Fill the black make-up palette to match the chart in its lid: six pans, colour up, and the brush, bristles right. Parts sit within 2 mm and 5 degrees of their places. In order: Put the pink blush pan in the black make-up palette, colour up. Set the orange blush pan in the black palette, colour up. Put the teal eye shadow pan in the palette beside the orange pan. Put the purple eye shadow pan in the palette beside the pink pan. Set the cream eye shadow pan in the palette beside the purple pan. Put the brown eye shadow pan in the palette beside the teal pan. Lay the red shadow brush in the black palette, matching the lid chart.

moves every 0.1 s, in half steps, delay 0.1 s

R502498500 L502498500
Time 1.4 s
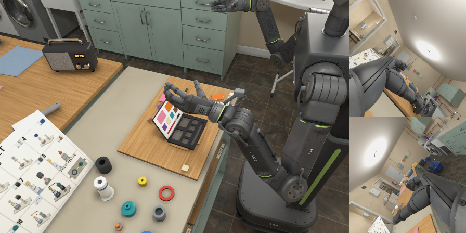C547 R543629539425488434433508574081t513490603i518589604m503590605r489590602l476588586e625696524 L494620394457490590585529544081t513510603i518411604m503411605r489410602l476412586e574692347

R502494500 L502494500
R502480500e500482500 L502480500e500482500
R502462500e500464500 L502462500e500464500
R504446499e498448502 L504444499e498448500
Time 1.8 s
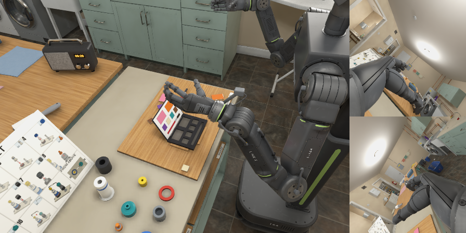C547 R543626539425489434434508574081t513490603i518589604m503590605r489590602l476588586e625693525 L494617394457490590585529544081t513510603i518411604m503411605r489410602l476412586e574690347

R504436499e495442507 L504434499e492442499
R504438499e497442507 L504438499e492444499
R502442500e498446502 L502444500e496446501
R502448500e500448498 L502450500e502448502
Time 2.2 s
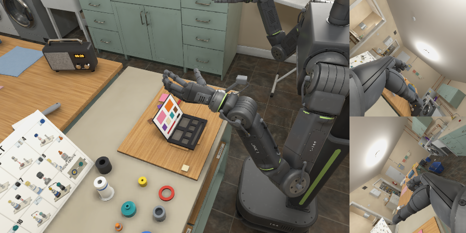C547 R543616539425489434434508574081t513490603i518589604m503590605r489590602l476588586e624683526 L494607394457491590585529544081t513510603i518411604m503411605r489410602l476412586e572680347

R502456500e505452491 L502458498e511452502
Re504468489 L502472498e511466502
Le508484501
L502496500
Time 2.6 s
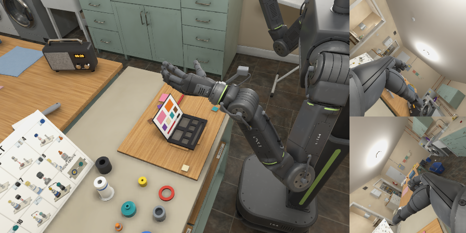C547 R543610539425488434433508574081t513490603i518589604m503590605r489590602l476588586e625677524 L494602394457490590585529544081t513510603i518411604m503411605r489410602l476412586e574674348

hold
hold
hold
hold
B500502501
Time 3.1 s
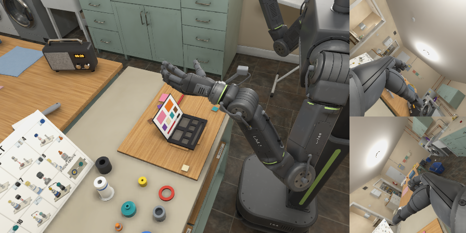C547 R543610539425488434433508574081t513490603i518589604m503590605r489590602l476588586e625677524 L494602394457490590585529544081t513510603i518411604m503411605r489410602l476412586e574674348

B501509504
B502520509
R498496490 B504532514
B505543518
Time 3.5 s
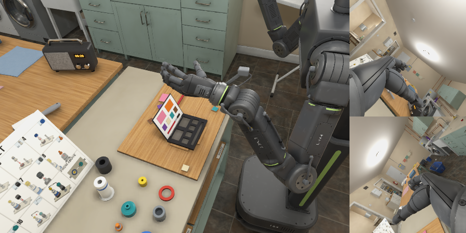C547 R539611534427488433432508573081t513490603i518589604m503590605r489590602l476588586e619677517 L493601388455491589584530545081t513510603i518411604m503411605r489410602l476412586e573674339

B505551522
B505557525
B505562527
B506564528
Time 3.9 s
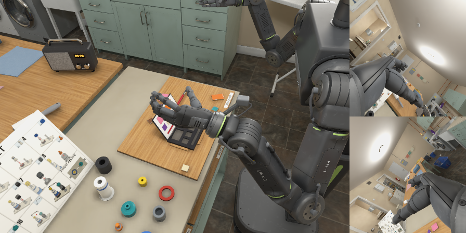C547 R523610505431489428427508568081t513490603i518589604m503590605r489590602l476588586e604677494 L487602356449490586581529551081t513510603i518411604m503411605r489410602l476412586e570674313

B506564528
B506562527
B505557525
B505550522
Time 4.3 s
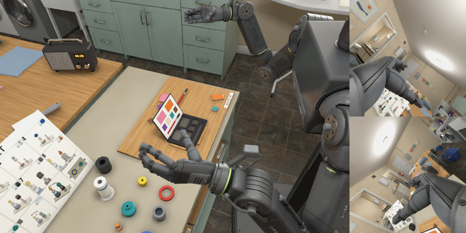C547 R507610471437489423422508562081t513490603i518589604m503590605r489590602l476588586e589677468 L483602320443490581577529557081t513510603i518411604m503411605r489410602l476412586e570674285

B504542519
B503532514
B502521509
hold
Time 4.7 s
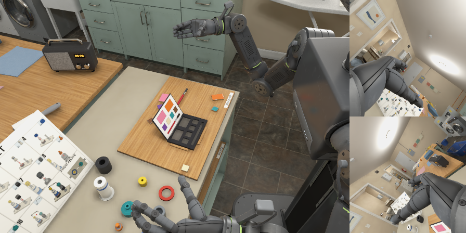C547 R499610449441489420419508558081t513490603i518589604m503590605r489590602l476588586e582677453 L482602297439490578574529561081t513510603i518411604m503411605r489410602l476412586e571674269

hold
hold
hold
hold
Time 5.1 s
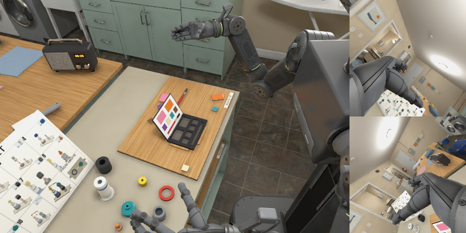C547 R499611449441488420419508558081t513490603i518589604m503590605r489590602l476588586e582677452 L482601297439491578573530561081t513510603i518411604m503411605r489410602l476412586e571674269

hold
hold
hold
hold
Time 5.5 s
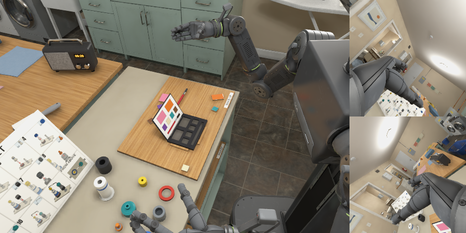C547 R499610448441489420419508558081t513490603i518589604m503590605r489590602l476588586e582677452 L482602296438490578573529561081t513510603i518411604m503411605r489410602l476412586e571674269

E493501
E471506
E439514
E407521
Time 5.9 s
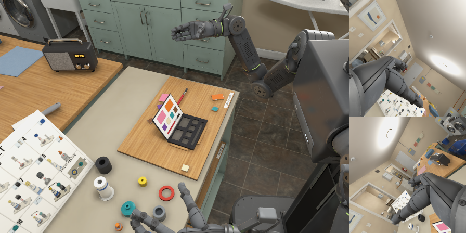C547 R499610449441488420419508558081t513490603i518589604m503590605r489590602l476588586e582677452 L482602296438490578573529561081t513510603i518411604m503411605r489410602l476412586e571674269

E387525
E386525
E404521
E438514
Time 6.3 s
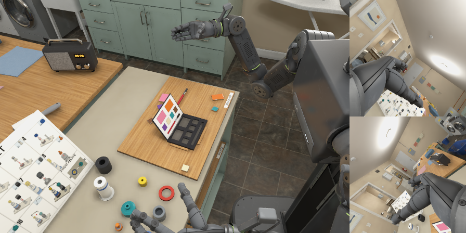C547 R499610449441488420419508558081t513490603i518589604m503590605r489590602l476588586e582677452 L482602296438490578573529561081t513510603i518411604m503411605r489410602l476412586e571674269

hold
hold
hold
hold
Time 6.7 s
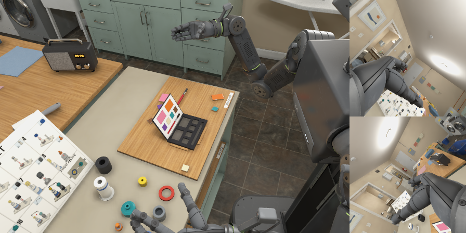C547 R499610449441488420419508558081t513490603i518589604m503590605r489590602l476588586e582677452 L482602296438490578573529561081t513510603i518411604m503411605r489410602l476412586e571674269

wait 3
Ri499500500m500496500r500499500
Ri498500500m500476497r500485501l500495502
Ri496500500m501455480r501459492l502472506
Ri496500500m501455466r502447467l506450491
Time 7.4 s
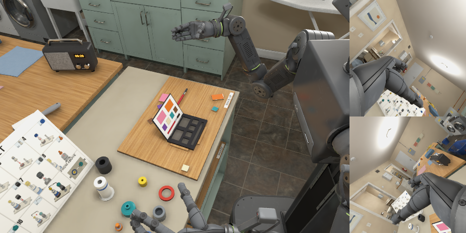C547 R499610449441488420419508558079t513490603i516589604m503575604r490581603l477584587e582677452 L482602296438490578573529561081t513510603i518411604m503411605r489410602l476412586e571674269

Rm501472462r502462457l506452467
Rr501484466l502473462
Rl501495473
Rr500499494
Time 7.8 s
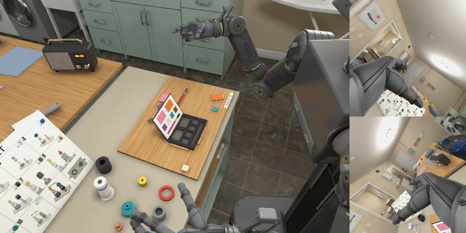C547 R499610449441488420419508558060t513489603i513588604m505537564r491534561l482532557e582677452 L482602296438490578573529561081t513510603i518411604m503411605r489410602l476412586e571674269

Rm500500499r500500495l501500496
R497500495503498500500r500500498l500500498
R483504483510490500500r500500499l500500499e495490518
R463514465520478501500r500501499e492476537
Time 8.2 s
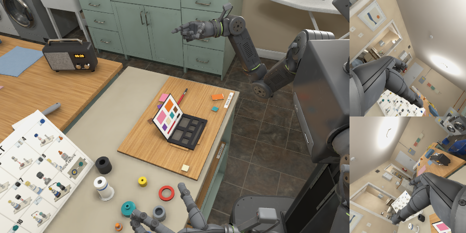C547 R498610448442489419419507558060t513489603i513588604m505537563r491533556l482533550e581677453 L482602296438490578573529561081t513510603i518411604m503411605r489410602l476412586e571674269

R443532450533466499500e490460559
R427556441542458497500e490442576
R418586445549456493500e490424590
R416622464552460488500e495408597
